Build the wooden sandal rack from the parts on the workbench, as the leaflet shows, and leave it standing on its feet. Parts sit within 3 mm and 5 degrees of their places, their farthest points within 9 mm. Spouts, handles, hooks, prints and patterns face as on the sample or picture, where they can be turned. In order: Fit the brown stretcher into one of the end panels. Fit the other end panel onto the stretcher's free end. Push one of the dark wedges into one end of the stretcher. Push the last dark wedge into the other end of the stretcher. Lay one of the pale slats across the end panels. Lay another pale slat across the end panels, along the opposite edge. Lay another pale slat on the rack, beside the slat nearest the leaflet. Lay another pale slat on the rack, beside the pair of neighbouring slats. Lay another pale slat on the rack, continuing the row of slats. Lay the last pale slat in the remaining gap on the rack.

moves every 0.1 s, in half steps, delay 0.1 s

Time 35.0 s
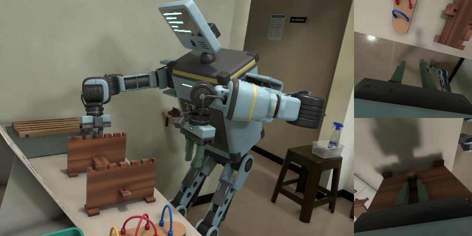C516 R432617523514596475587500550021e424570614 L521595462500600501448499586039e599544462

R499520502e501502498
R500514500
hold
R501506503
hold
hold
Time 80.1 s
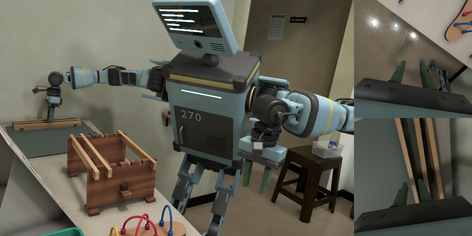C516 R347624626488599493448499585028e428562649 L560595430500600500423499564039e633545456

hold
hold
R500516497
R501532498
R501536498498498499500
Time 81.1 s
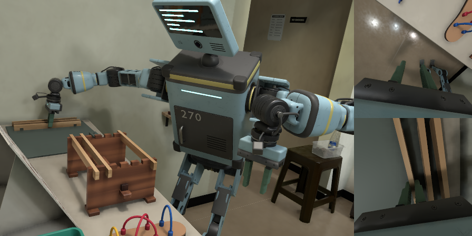C516 R347632626488599493447500585011e427563648 L560594430500600500423499564039e633545456

R503478497
R508458488500496500500
R524446463500488500500
R541446433500480500500e514496514
R553454413500474500500e512504510
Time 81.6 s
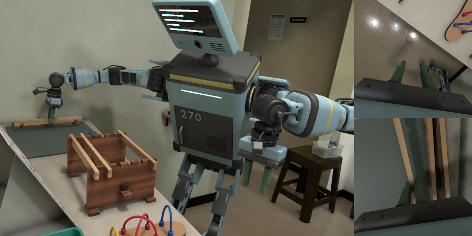C516 R350623619488599492442500581011e428562650 L560594430500600500423499564039e633545456

R557460402500470500500
R560462399500468500500
R561466400500468497500
R561466397498468499500e480496483
R561466397498468499500e477498478
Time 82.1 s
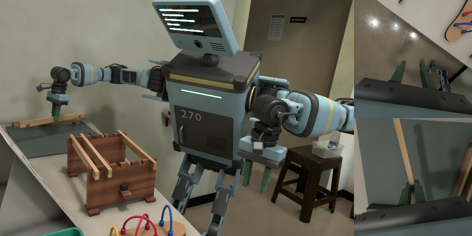C516 R366612592491599489421499561011e429560651 L560595430500600500423499564039e633544456

R561464400498470499500e471496470
R559464400500470500500e464492462
R559466400500470500500
R560464401498470499500
R560464402498468499500
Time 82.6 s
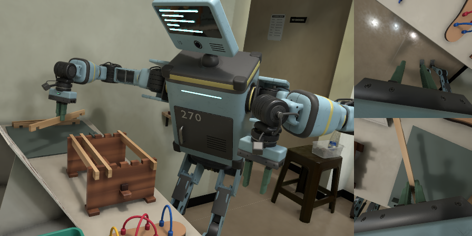C516 R383602564494599487407499536011e420558642 L560595430500600500423499564039e633545456

R561466400500468500500
R561466400500470500500
R563468401500470500500
R567474402498468499500
R573478405498468499500
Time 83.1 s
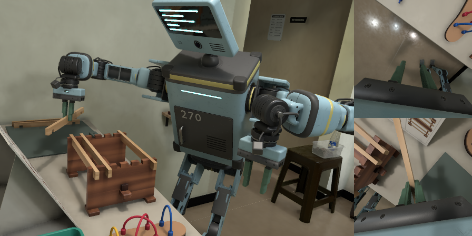C516 R400593536499599486400500506011e409552622 L560594430500600500423499564039e633545456

R576484410500468500500e476472408
R582488412500468500500e481470405
R587492414498470499500e488472403
R587498416500470500500e495478398
R588498418500468500500e502478396
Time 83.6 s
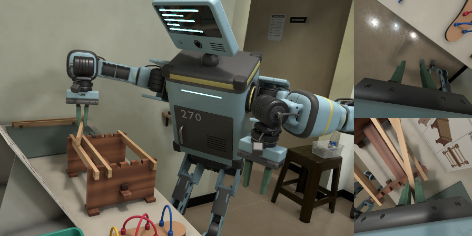C516 R423590511504599486403500476011e403545596 L560595430500600501423499564039e633545456

R589500420498470499500e510482396
R582502425498472499500e515488405
R571508435500476500500e519492413
R549518455498484499500
R525528477498490499500
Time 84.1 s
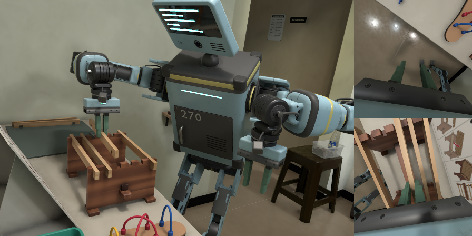C516 R445592491507599488412500452011e406540568 L560595430500600500423499564039e633544456

R509516492
R501506498
R500500500
hold
R500502500
R498512499502500501500
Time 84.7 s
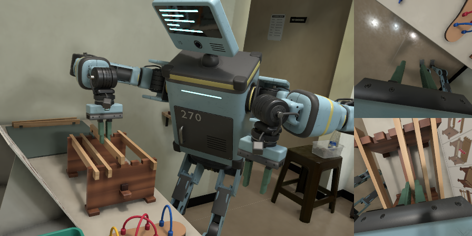C516 R447595489508599487414500449011e407542564 L560594430500600500423499564039e633545456

R498522499
R500528500
R500528500
R500526500
R500524500
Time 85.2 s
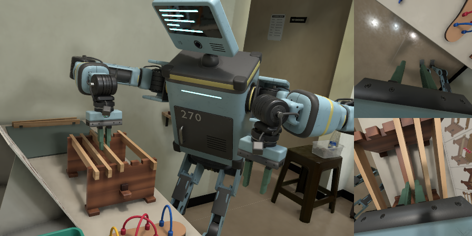C516 R447601489507599488414500449011e407545563 L560594430500600500423499564039e633545456

R500514500
hold
hold
R500504500500500500516
hold
hold
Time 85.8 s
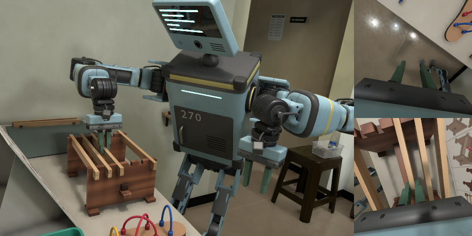C516 R447604489507599487414500449011e407546563 L560594430500600500423499564039e633545456

hold
R499486504
R497466510500502500500
R490452531500510500500
R478446563502518501500e487474562
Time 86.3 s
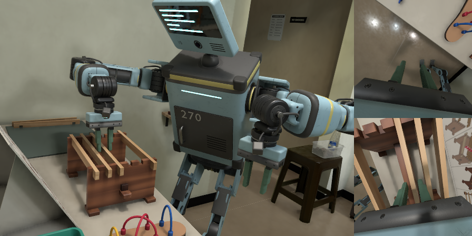C516 R447601490507599487413500450027e406545565 L560595430500600500423499564039e633545456

R472446589500524500500e483478591
R467448603500528500500e487490607
R463452608500530500500e492500617
R461456608500530500500
R455468609503530500500
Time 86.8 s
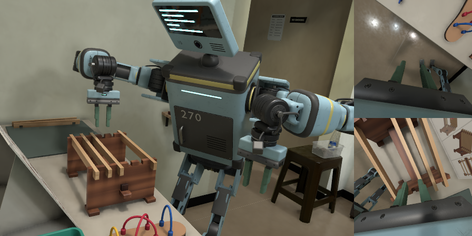C516 R439586513504599485404499471027e403541590 L560594430499600500423499564039e633545456

R446480609503532500500
R437494604503532500500
R430508601500530500500
R427522595500530500500
R422530591502530501500
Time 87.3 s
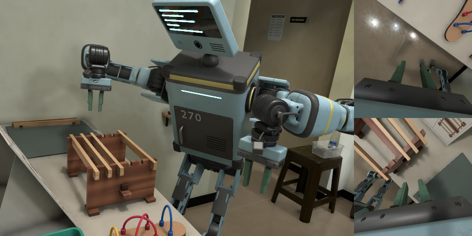C516 R423582542500599485400500500027e409551623 L560594430499600500423499564039e633545456

R421534587502530501500e555542581
R419536586500530500500e555542571 Le502496501
R418536588500530500500e555532562
R418536588502528501500e549524550
R419538589502528501500e544518540
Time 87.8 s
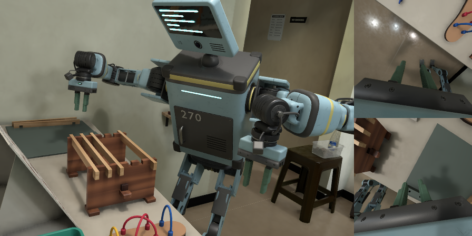C516 R401591567496599486404500528027e424561646 L560594430499600500423499564039e633544456

R419534586502530501500e537514531
R419534586502530501500e532512527
R419536586502530501500e523510517
R419536586502530501500e515508510
R416534586499530502500e508498506
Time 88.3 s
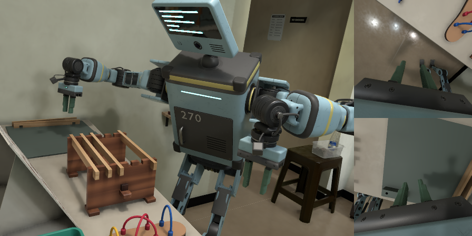C516 R379601592492599489416500554027e434566654 L560595430500600501423499564039e633545456

R418538588499528502500e502500501
R418534588500528503500e492502494
R417532585502530501500e485498487
R417534585502530501500e471494478
R421538580502528501500e470492474
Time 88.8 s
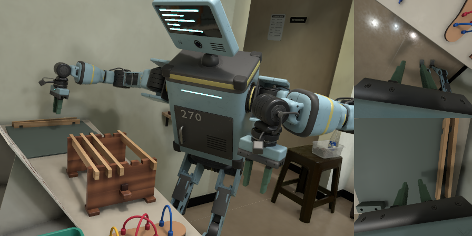C516 R357611617490599491434500575027e433566653 L560594430499600500423499564039e633544456

R430538569502524501500e468492470
R450540549502516501500e475498474
R471540525500508503500
R485530508500504503500
R494514500
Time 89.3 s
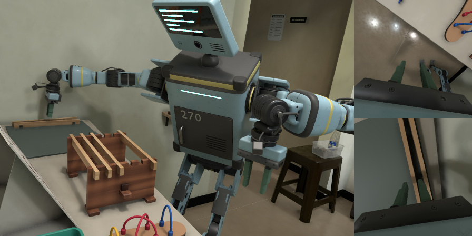C516 R343622634488599493449500586027e426565647 L560594430500600500423499564039e633544456

hold
hold
hold
R500516500
R501532498
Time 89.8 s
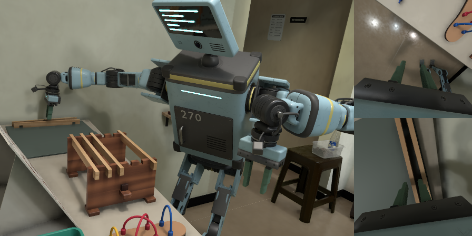C516 R342624634487599494450499586027e425565646 L560594430500600500423499564039e633544456

R501536498
R500530500500500500473
R500518500
hold
hold
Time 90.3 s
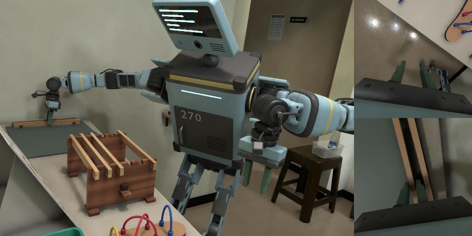C516 R342632634487599494450499586011e425567646 L560594430500600500423499564039e633544456

R501496498
R502476494
R509454487498498499500
R529444459498492499500e522498521
R548448431500488500500e526506525
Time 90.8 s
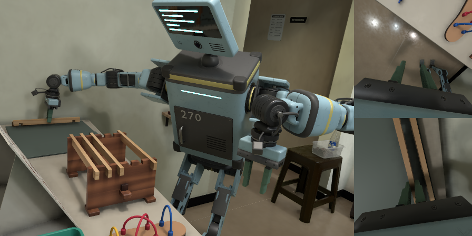C516 R343627632488599493449499586011e426565647 L560594430500600500423499564039e633544456

R561454410500486500500
R567460400500484500500
R571466395498484499500e509502508
R571466395498484499500
R571466398498484499500
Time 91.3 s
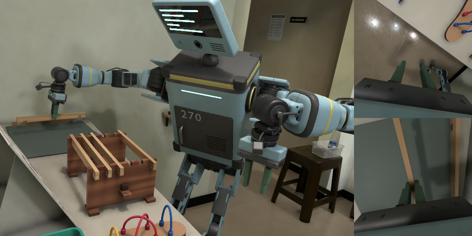C516 R359615608488599492438499579011e432566652 L560595430500600500423499564039e633544456

R571466398500484497500e482496484
R570464396500484497500
R568464395498482499500
R571464395498482499500
R570464396500484500500e457480455
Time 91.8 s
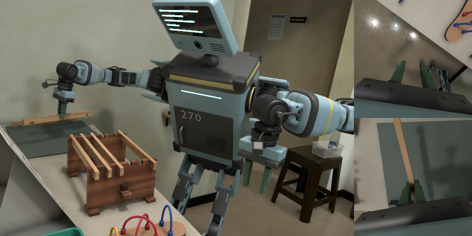C516 R378605580490599490427499568011e427563648 L560594430500600500423499564039e633544456

R568466398500484500500e453484444
R570466396498482499500
R571466398498480499500
R573468399500478500500
R576472402500474500500
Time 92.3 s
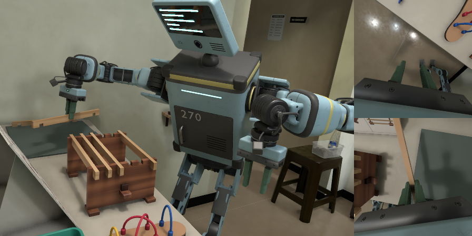C516 R397595551492599488417499555011e414556632 L560595430500600500423499564039e633544456

R580478403498466499500
R585486407498458499500
R588490412500452500500
R594494414500446500500e486462396
R595498416498440499500e493460394
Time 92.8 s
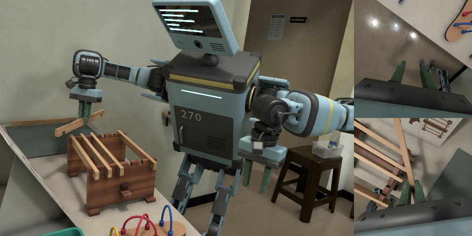C516 R420590524496599486403499523011e404546606 L560594430500600500423500564039e633544456

R597498414498438499500
R595498416500440497500
R590504422500442500500
R580506431500450500500e520486402
R557518451498464499500e517492433
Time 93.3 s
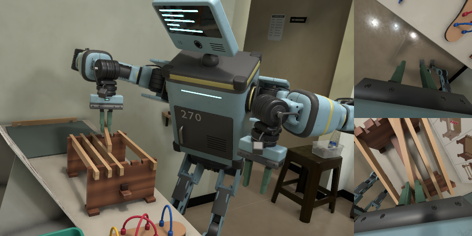C516 R447590501505599487406500466011e405538575 L560595430500600500423499564039e633544456

R530526473498480499500e508504462
R509518489
R500506497500498500500
hold
hold
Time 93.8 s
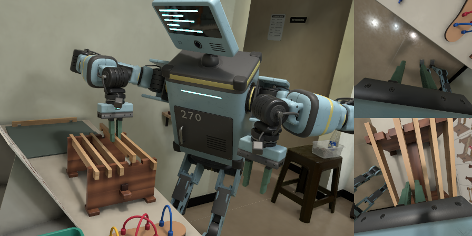C516 R455594494508599488414500449011e407538564 L560594430500600500423499564039e633544456

R500512500
R500524500499500502500
R500530500
R500528500
R500526500
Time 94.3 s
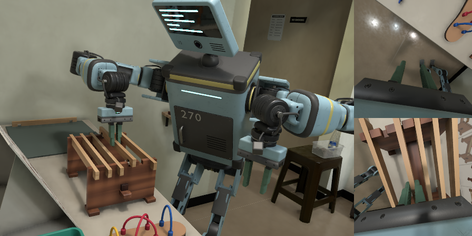C516 R455599494507599487414499449011e407540564 L560594430500600500423499564039e633544456

R500524500
R500516500
hold
hold
R500504500500500500517
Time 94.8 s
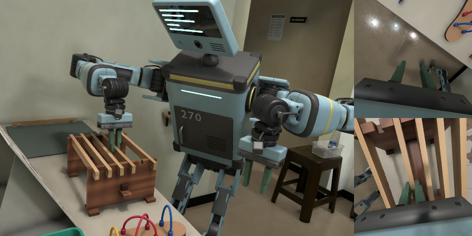C516 R455603493507599487414499449011e407542563 L560594430500600500423499564039e633544456

hold
hold
hold
R500486500
R500462500500502500500
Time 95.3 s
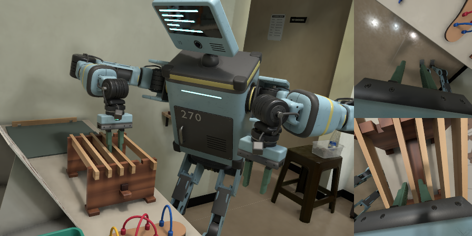C516 R455604493507599487414499449028e407543563 L560595430500600500423499564039e633544456

R488446514499508502500
R466444540499518502500e487476555
R446458567499526502500e483486588
R429480587499528502500e482508611
R421496596500528503500e485524626
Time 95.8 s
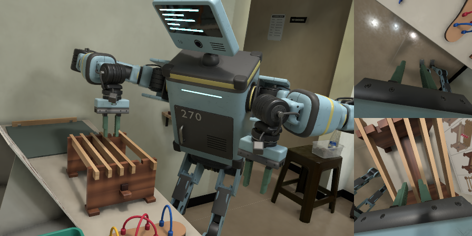C516 R448592502504599485408498461028e405538575 L560594430499600500423499564039e633544456

R419498599500530503500e496528631
R420498597500528503500
R417502600500528503500
R417500598499528504500
R418500596502528504500
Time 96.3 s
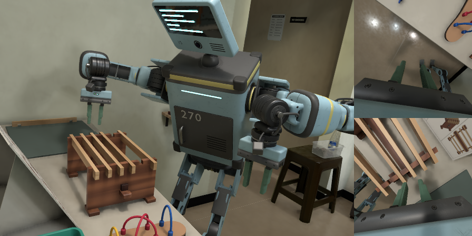C516 R426591529498599484401495487028e405547611 L560595430499600500423499564039e633544456

R418500596502528504500
R417500598502528504500
R416500599500528503500e551542575
R416500599500528503500e549542563
R417502597502528504500e547534556
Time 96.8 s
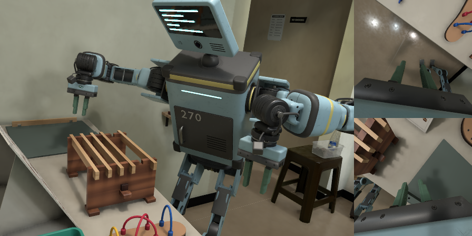C516 R403591557491599486401493514028e417559638 L560594430499600500423499564039e633544456

R417506597502528504500e542520543
R417512598503528503500e539520538
R417518598502528504500e532516527
R418526596502528504500e529510525
R418532596502530504500e524506521
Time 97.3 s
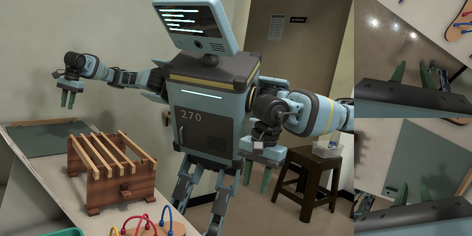C516 R381594584486598490409490540028e429566650 L560594430499600500423499564039e633544456

R418536596502530504500e518504516
R420540594503528505500e508502506
R421540593505528504500e501506498
R421540593503528503500
R420542594502528504500
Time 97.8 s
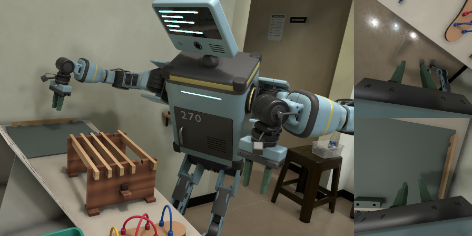C516 R360604612482598497423487563028e433568653 L560594430500600500423499564039e633544456

R421544596505528504500
R425542588505526504500e470494474
R432542576502524504500e468496470
R449542554502518504500e474500472
R470542529
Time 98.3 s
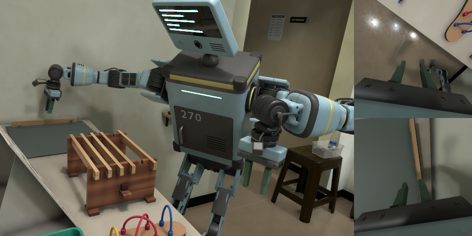C516 R340617637480598504442485580028e427566648 L560595430500600500423499564039e633544456

R485532511502504501500
R493514502502502501500
hold
hold
hold
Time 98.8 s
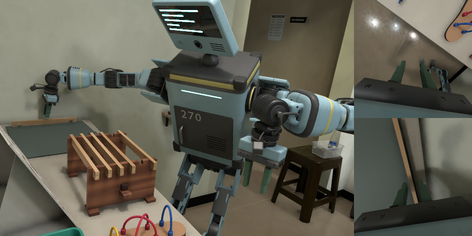C516 R336623641480598506446484582028e424566645 L560594430500600500423499564039e633544456

R501516498
R503534497
R501540498
R500536500500498500472
R500522500
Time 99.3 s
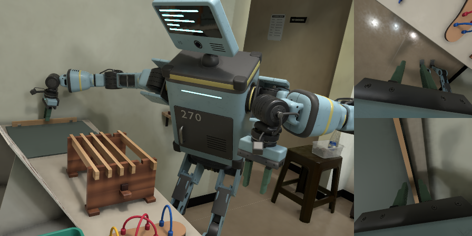C516 R337629641479598506446484582028e424567645 L560594430500600500423499564039e633544456

R500506500499500502500
hold
R500498500
R504478495
R510456488500498500500
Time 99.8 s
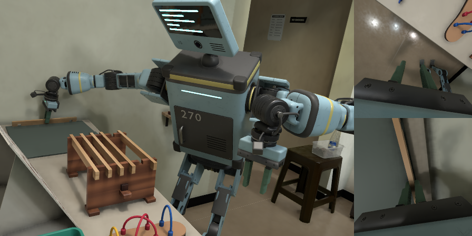C516 R336632641479598506445484582011e424568645 L560594430500600500423499564039e633544456

R529446459500494500500e522500524
R550446432498490499500e532506530
R564454415498488499500e529504527
R572464406498486499500e527504523
R576468402500484497500e518502516
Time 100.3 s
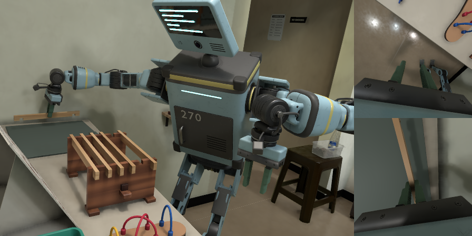C516 R346619628479598504440484578011e431567651 L560594430500600500423499564039e633544456

R576468402498484496500e509502508
R576468402497486497500e503500503
R576466402497486497500e495500496
R576466402497484497500e486498488
R574468403498484496500e479490485
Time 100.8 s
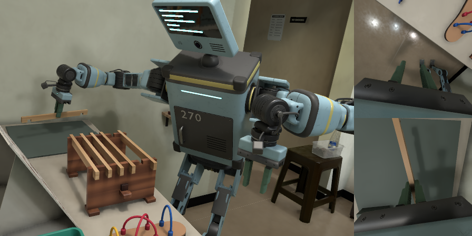C516 R366610601479598500429485569011e433568653 L560594430500600500423499564039e633544456

R574468400500486497500e470488477
R574468400498486499500e463486469
R573468402497484497500e459480462
R576468402498484496500e450476447
R574466403500486497500e447470442
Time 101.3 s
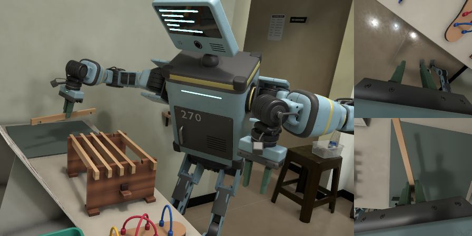C516 R387601574481598496420487559011e425564646 L560595430500600500423499564039e633544456

R573468405498484499500e448464435
R576470404498480499500
R579474407498476496500
R583478408498470496500
R588484409498466496500
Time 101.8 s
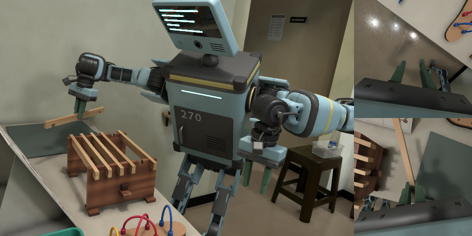C516 R408592547484598492411489544011e411554627 L560594430500600500423499564039e633544456

R591490412498458496500
R594494414498452493500e481454402
R597496417498448493500
R597498420500448494500
R599500421501446493500
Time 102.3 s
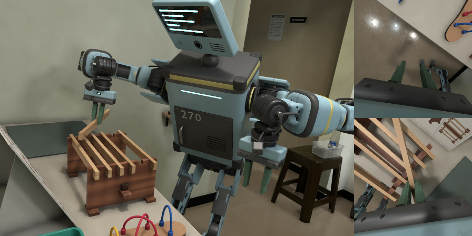C516 R433590522493599486400493504011e403541599 L560595430500600500423499564039e633544456

R597500420501444493500e512468384
R589502426500448494500
R580506434500454494500
R556518453501468496500
R530528473500484497500
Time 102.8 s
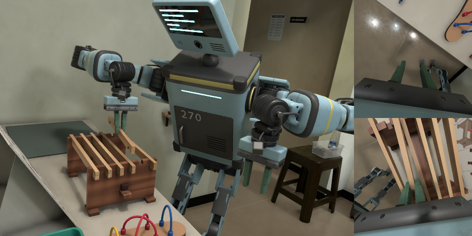C516 R459590502505599487410499456011e407535568 L560595430500600500423499564039e633544456

R512520489498494499500
hold
hold
hold
R498512499
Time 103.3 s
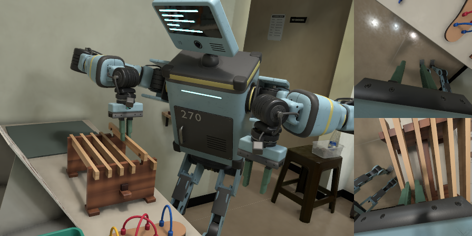C516 R464594498507599487414500450011e408537563 L560594430500600500423499564039e633544456

R498524499501500498500
R498530499
R498528499e498508499
R500528500e498508499
R502524501e497510500
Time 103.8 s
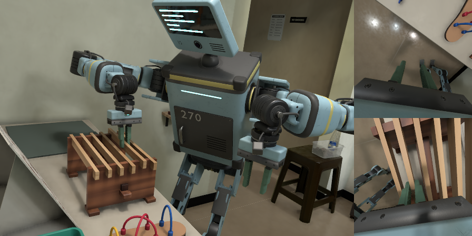C516 R463601498508599488414501450011e408539562 L560595430500600500423499564039e633544456

R500514500e497504503
R499504502
hold
hold
R500504500500500500514
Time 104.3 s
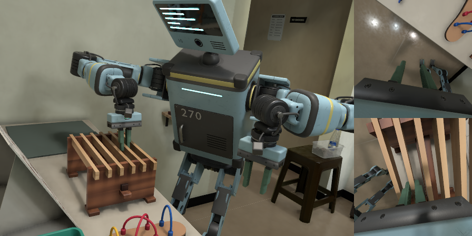C516 R463603498508599487414501450011e408540562 L560595430500600501423499564039e633543456

hold
hold
hold
R500496500
R497480503
R494464510
